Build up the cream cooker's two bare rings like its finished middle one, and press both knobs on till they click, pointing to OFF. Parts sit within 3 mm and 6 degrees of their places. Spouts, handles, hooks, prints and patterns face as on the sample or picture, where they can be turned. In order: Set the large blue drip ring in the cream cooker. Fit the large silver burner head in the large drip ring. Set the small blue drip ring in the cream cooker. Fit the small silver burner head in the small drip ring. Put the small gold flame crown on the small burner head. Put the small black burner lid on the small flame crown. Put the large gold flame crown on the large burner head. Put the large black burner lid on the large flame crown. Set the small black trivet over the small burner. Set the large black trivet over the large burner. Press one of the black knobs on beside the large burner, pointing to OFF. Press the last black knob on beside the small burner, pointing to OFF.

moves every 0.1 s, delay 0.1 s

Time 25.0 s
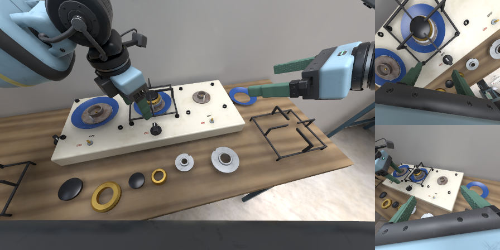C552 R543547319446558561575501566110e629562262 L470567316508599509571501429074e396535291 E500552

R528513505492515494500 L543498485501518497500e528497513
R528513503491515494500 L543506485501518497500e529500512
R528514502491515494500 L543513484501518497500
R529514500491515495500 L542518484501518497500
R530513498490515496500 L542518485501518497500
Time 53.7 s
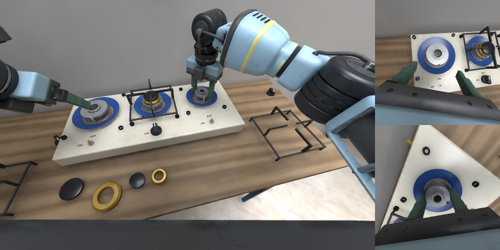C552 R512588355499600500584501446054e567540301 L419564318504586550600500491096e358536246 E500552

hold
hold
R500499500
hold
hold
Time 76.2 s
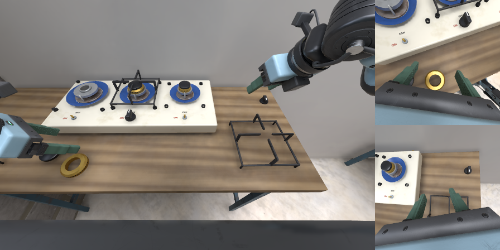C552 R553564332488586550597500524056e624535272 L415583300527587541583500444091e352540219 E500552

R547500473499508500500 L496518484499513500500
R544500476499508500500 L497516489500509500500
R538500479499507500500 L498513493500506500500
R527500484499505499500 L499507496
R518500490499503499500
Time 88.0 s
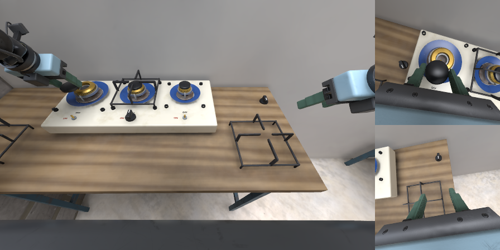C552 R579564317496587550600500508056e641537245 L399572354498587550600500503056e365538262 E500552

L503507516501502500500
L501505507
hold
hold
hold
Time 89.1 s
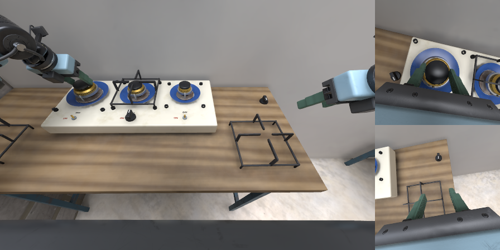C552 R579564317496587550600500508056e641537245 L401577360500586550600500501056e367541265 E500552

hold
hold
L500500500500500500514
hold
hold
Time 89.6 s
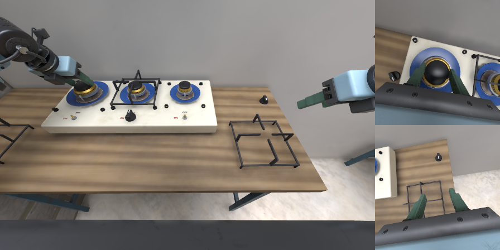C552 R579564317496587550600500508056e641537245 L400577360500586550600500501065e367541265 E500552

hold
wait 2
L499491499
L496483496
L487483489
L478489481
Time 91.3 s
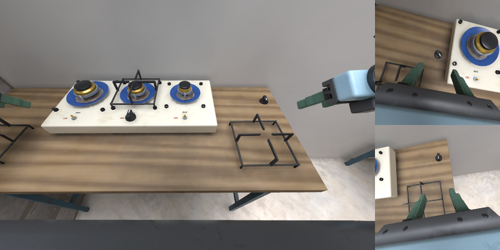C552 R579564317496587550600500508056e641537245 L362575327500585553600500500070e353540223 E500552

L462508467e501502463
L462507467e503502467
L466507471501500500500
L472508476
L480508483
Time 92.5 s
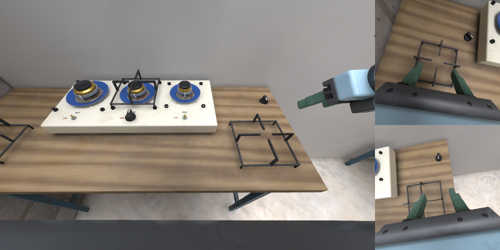C552 R579564317496587550600500508056e641537245 L336582304500584555600500500070e354539199 E500552

L499511500500500499460
L499514500500500500464
L500513500
L501511499
L500508499
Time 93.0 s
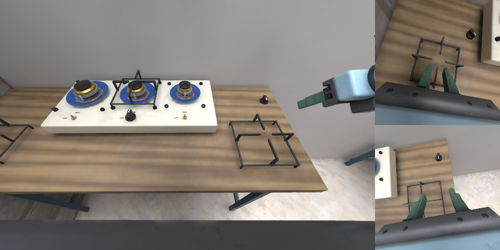C552 R579564316496587550600500508056e641537245 L336587304500584555600500500026e354539200 E500552

L500505500
hold
hold
hold
L500500500500500500474
hold
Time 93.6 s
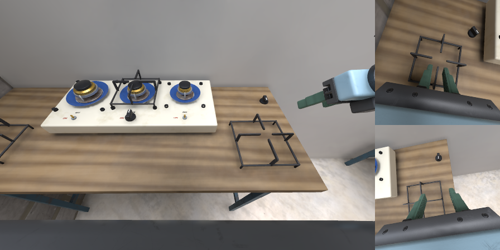C552 R579564317496587550600500508056e641537245 L336589304500584555600500500026e354539200 E500552

hold
hold
hold
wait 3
L502490501
L506479502e500502499
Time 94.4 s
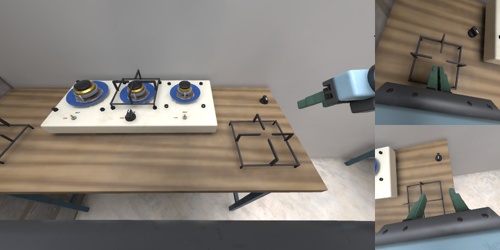C552 R579564317496587550600500508056e641537245 L336589304500584555600500500003e354539200 E500552

L519471506e500501501
L531467510e499499504
L540468512e498500509
L543468513501500500500e497501514
L546475514
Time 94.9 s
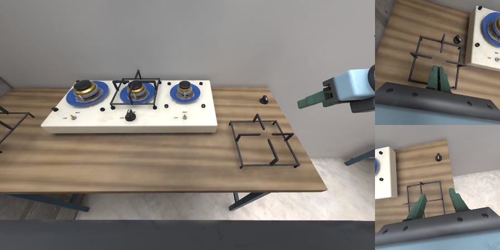C552 R579564317496587550600500508056e641537245 L351573308500584554600500500003e353540204 E500552

L548479515
L550485515
L550487515501500500500
L551488515
L551488515
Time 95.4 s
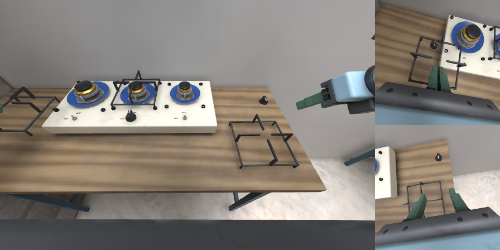C552 R579565317496587550600500508056e641537245 L375565316500584555600500500003e352539215 E500552

L551488515
L551488516
L551488516
L551488515
L551488515
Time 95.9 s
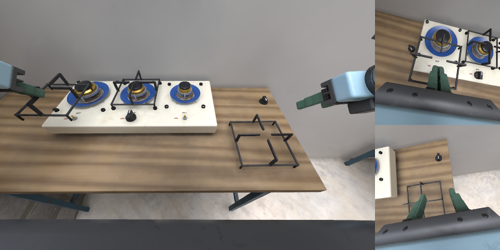C552 R579565317496587550600500508056e641537245 L405558325500584554600500500003e357537245 E500552

L551489515501500500500e521491549
L551492515e526490547
L552494515e528491545
L552496516e533492544
L552499515e534493540
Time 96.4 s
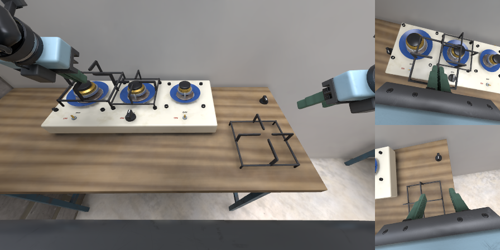C552 R579564317496587550600500508056e641537245 L433554333500584554600500500003e372532271 E500552

L552500515
L552499515
L552499515501500499500
L552500515
L551503515
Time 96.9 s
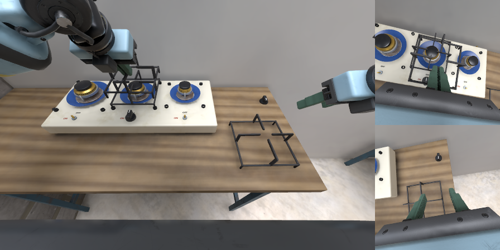C552 R579564317496587550600500508056e641537245 L459554341500584554600500500003e390530286 E500552

L551507515501501500500e545496521
L551511515
L548515514
L539521511
L528525508
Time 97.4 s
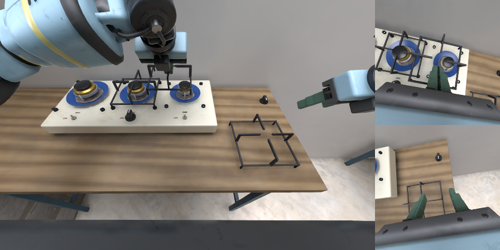C552 R579564317496587550600500508056e641537245 L486559350500584555600500500003e415529298 E500552

L518523505
L510516503
L504508501
hold
hold
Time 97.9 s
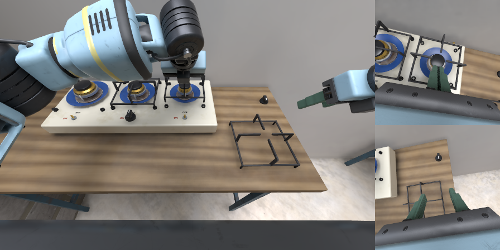C552 R579564317496587550600500508056e641537245 L496569352501584555600500500003e423534300 E500552

hold
hold
L500504502500499500500
L500509503499498500500
L500512502
L500511501
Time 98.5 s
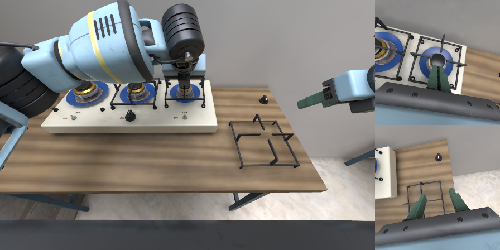C552 R579564317496587550600500508056e641537244 L496572353500584554600500501003e424536300 E500552

L500509500
L500506500
L500503499
L500502499
hold
hold
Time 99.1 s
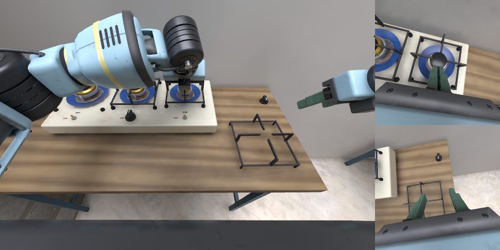C552 R579564317496587550600500508056e641537245 L496575353500584554600499501003e424538300 E500552

L500503500500500500516
hold
hold
hold
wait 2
L500492500
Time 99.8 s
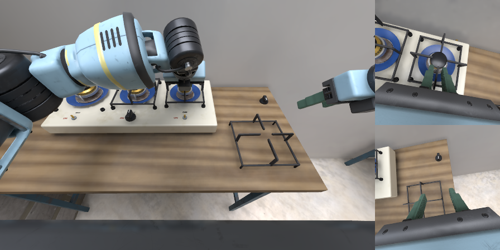C552 R579564317496587550600500508056e641537245 L496576353500584554600499501019e424538300 E500552

L500483500
L500476500
L500474500
L500479500
L500485500
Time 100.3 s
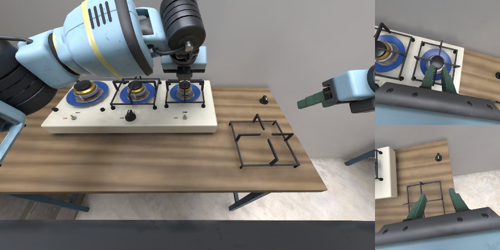C552 R579564317496587550600500508056e641537245 L496565353500584554600499501019e424533300 E500552

L500493500
L500498500
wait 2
B501503496
B505509484
B511516468
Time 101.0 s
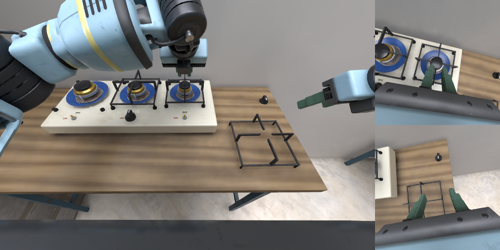C552 R579564317496587550600500508056e640537245 L496563353500584554600500501019e424531300 E500552

B516523454
R498500502500500500500 B518527447
R499500501 B518527447
B516524453
B512517465
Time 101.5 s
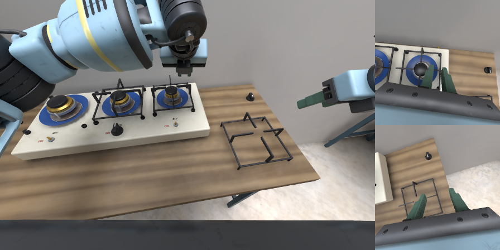C552 R579564317496587550600500508056e641537244 L496563353500584554600499501019e425531300 E500552

B506509482
hold
hold
hold
hold
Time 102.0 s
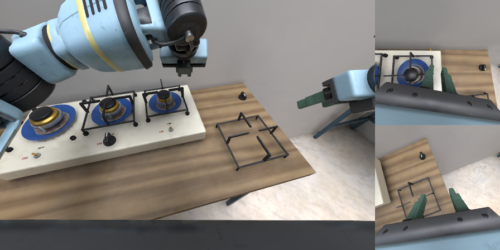C552 R579564317496587550600500508056e641537245 L496562353500584554600499501019e424531300 E500552

hold
L500500500
hold
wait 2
L504502497500503500507
L510503492500508500500
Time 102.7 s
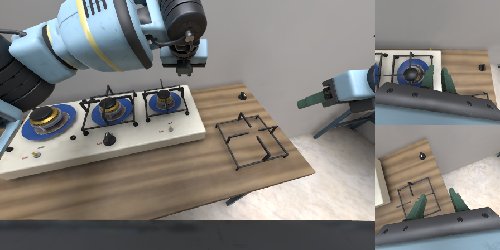C552 R579564317496587550600500508056e641537245 L496563353500584554600499501019e425532300 E500552

L516505487500513500500
L521507483500516500500
L523509481499518500500
L524509481499518500500
L524508481500518500500
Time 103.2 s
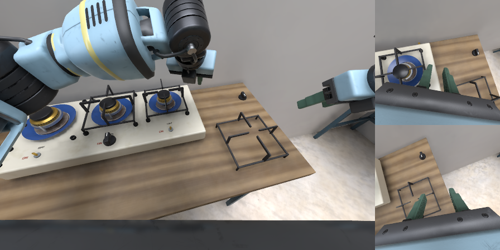C552 R579564317496587550600500508056e641537245 L505566346513584552597500477026e425534300 E500552

L525508480500519500500
L524508480499519500500
L523508480499519500500
L523509480500518500500
L524509480500518500500
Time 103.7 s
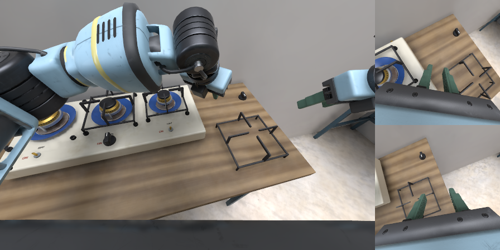C552 R579564317496587550600500508056e641537245 L519571334531585543582500442026e428539301 E500552

L524508479500519500500
L523508480500519500500
L523509480499518500500
L523509479499518500500
L522508479500519500500
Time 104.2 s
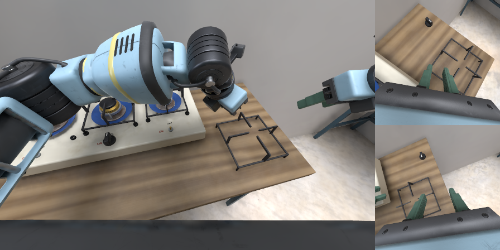C552 R579564317496587550600500508056e641537245 L532575323544585530557500418026e434543301 E500552

L522508479500518500500
L520508482500516500500
L517508484500514500500
L512509488500511500500
L508509492500507500500
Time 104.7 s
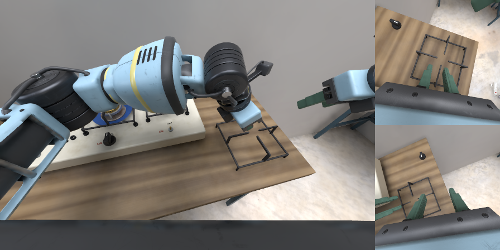C552 R579564317496587550600500508056e641537245 L542579314550585517531500405026e439546301 E500552

L504506496
L501502499500501500500
L500500500
hold
hold
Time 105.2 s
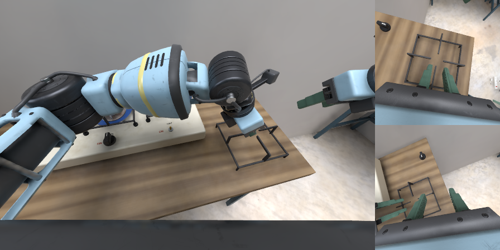C552 R579564317496587550600500508056e641537245 L544582312551585513525500403026e441547301 E500552

L501505502
L502510503
L501513503
L500513501
L500512500
L500509500499500500500
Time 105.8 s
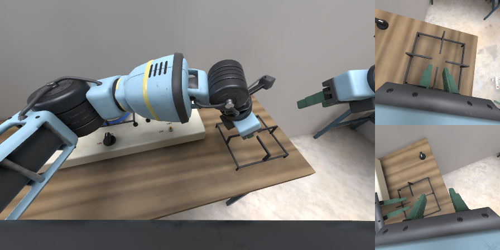C552 R579564317496587550600500508056e641537245 L545587313551585514525500403026e441550300 E500552

L500505501
L500502500
hold
hold
L500500500500500500474
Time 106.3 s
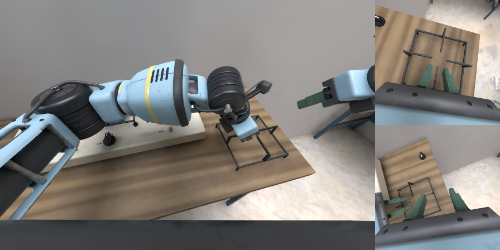C552 R579564317496587550600500508056e641537245 L545590313551585513525500403026e441552300 E500552

hold
hold
hold
hold
hold
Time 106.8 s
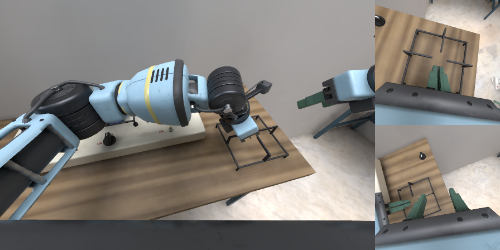C552 R579564317496587550600500508056e641537245 L545590313551585513525499403004e441552300 E500552

L498489500
L495478501500499500500e496484502
L485465502501495500500
L473459502501492500500
L463460502500490499500
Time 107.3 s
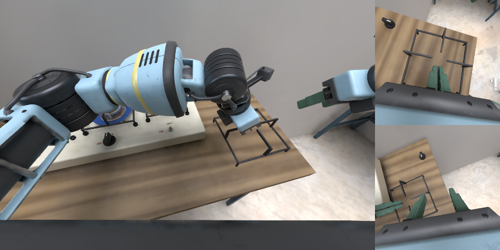C552 R579564317496587550600500508056e641537245 L538577313549585517531500405003e436543301 E500552

L457466503500488499500
L452472503500486500500
L449475503500485500500
L448478502500485500500
L447479503500485500500
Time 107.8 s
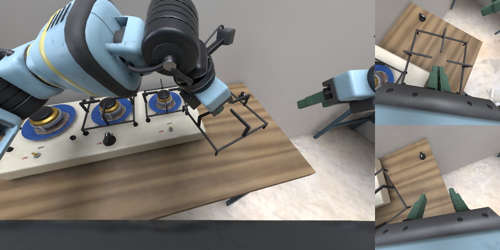C552 R579564317496587550600500508056e641537244 L513562314544585529554500416003e415535298 E500552

L446480503500485500500e456486484
L445482503500485500500
L444488502500484500500
L444494503500484500500
L443497503501484500500
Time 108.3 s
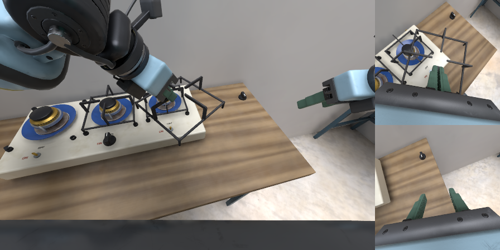C552 R579564317496587550600500508056e641537244 L486554315535585539574500433003e396531290 E500552

L442499502501483500500
L442499502500483500500e460502467
L442499502500484500500e462502464
L442499502500484500500e466504463
L443500501500484500500e470503462
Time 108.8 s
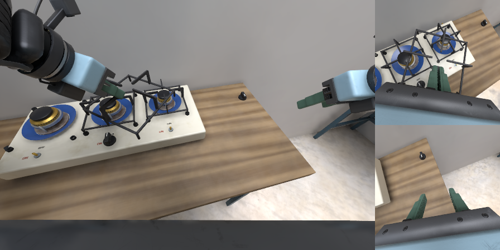C552 R579564317496587550600500508056e641537244 L451554316520585548592500461003e371533270 E500552

L443499502500484500500
L444499501500484500500
L443499501501484500500
L443499501501484501500
L443500501500484501500
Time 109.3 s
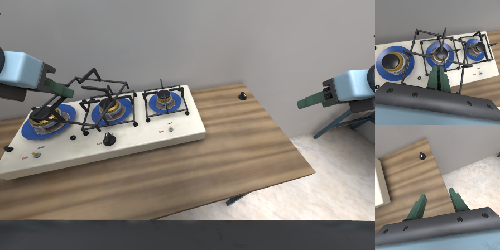C552 R579564317496587550600500508056e641537244 L423554317507585552599500488003e360535253 E500552

L444502501500483500500
L445509500501484500500
L448516500501485500500
L458524500500488500500
L471528500500492501500
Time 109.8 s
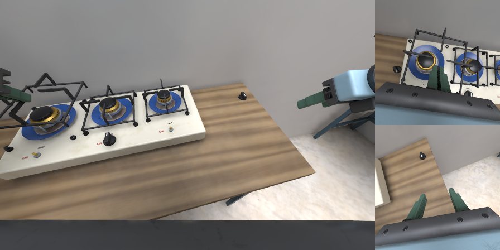C552 R579564317496587550600500508056e641537245 L394560317491585552598500517003e354538234 E500552

L483524500500496501500
L492517499500498500500
L497508499
L500502500
hold
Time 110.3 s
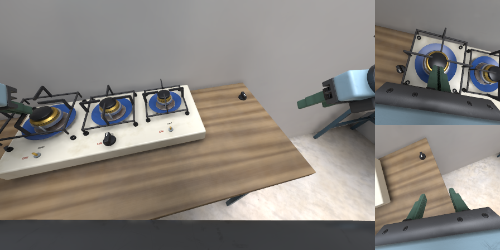C552 R579564317496587550600500508056e641537244 L387569317488585551597500523003e353539227 E500552

L500499500501500500500
hold
hold
hold
L501504499501499500500
L501508498501499499500
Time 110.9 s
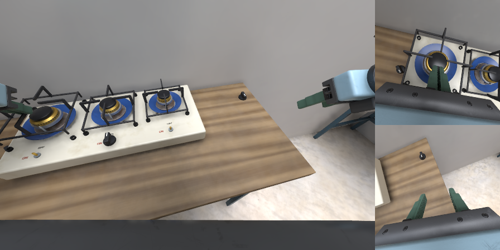C552 R579564317496587550600500508056e641537244 L387570317488585551597500524003e353539226 E500552

L500509499
L500508500
L500508500
L500506499
L501503499
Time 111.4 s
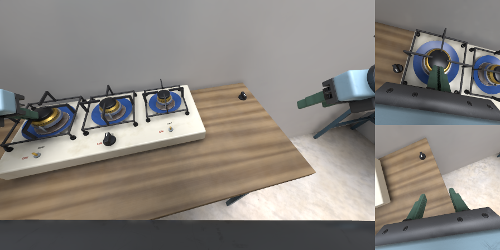C552 R579564317496587550600500508056e641537244 L387575317488585551597499524003e353539225 E500552

hold
hold
L500501500500500500516
hold
hold
hold
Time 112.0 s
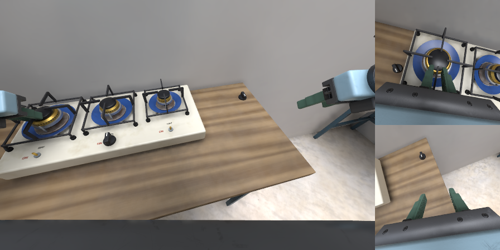C552 R579564317496587550600500508056e641537245 L387575317488585551597499524019e353540225 E500552

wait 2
L500491500500500500525
L500482500499501500500
L499480500499504500500
L497485499498508500500
L495491497497512499500
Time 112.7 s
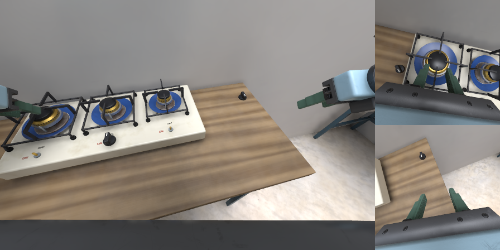C552 R579564317496587550600500508056e641537245 L387569317490585551598499520044e353539225 E500552

L494497497496516499500
L493500497496517500500
L493501496496518500500
L493501495496518500500
L492500495496518501500
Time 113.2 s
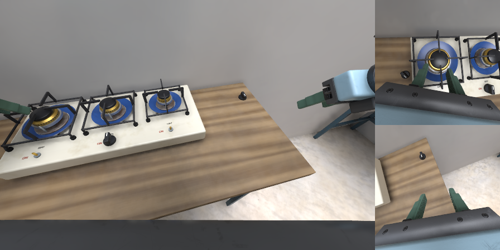C552 R579564317496587550600500508056e641537245 L383567315505589545599499490044e352538221 E500552

L492500496496518501500
L493501496495518501500
L493501495496518502500
L492501495496518502500
L492501495496518502500
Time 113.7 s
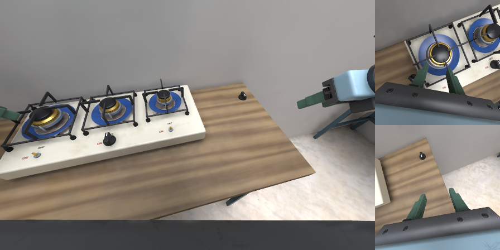C552 R579564317496587550600500508056e641537244 L379567312517592535590500457044e352538222 E500552

L492502496496519502500
L491502496496519503500
L491501495497518503500
L491501495497518503500
L491501495497518503500
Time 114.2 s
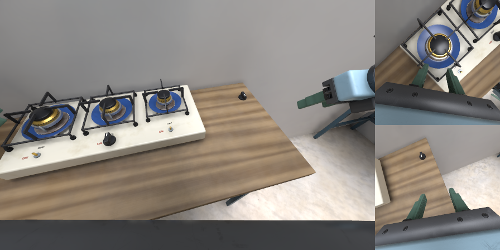C552 R579564317496587550600500508056e641537244 L374568309522595522570500429044e353539225 E500552

L491502496497518503500
L491502495497518504500
L491502495498518504500
L490503496498518504500
L490505496498518504500
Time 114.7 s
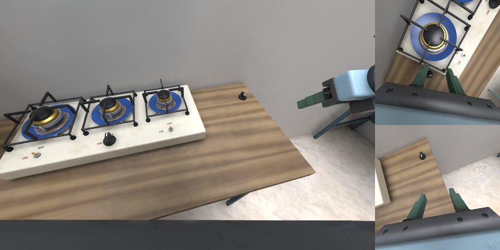C552 R579564317496587550600500508056e641537245 L370569307521597511545500411044e353539229 E500552

L490507496499518504500
L490508496499518504500
L490508495499518504500
L490508496499518504500
L490509496500518504500
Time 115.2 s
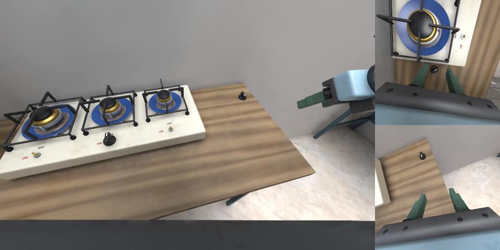C552 R579564317496587550600500508056e641537245 L364573305515599501509500400044e353540230 E500552

L490509497500518504500
L490508497500518504500
L490509497501518504500
L490511496501518504500
L490513497501518504500
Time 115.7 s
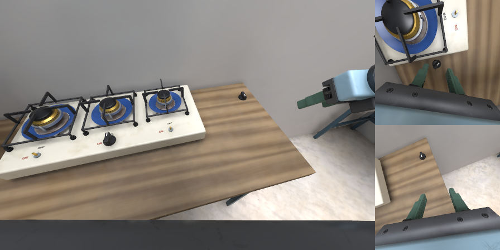C552 R579564317496587550600500508056e641537245 L358578303507600498475500403044e353540229 E500552

L490515497501518504500
L490518497501516503500
L492519498502514502500
L494518499502510502500
L496516499501506502500
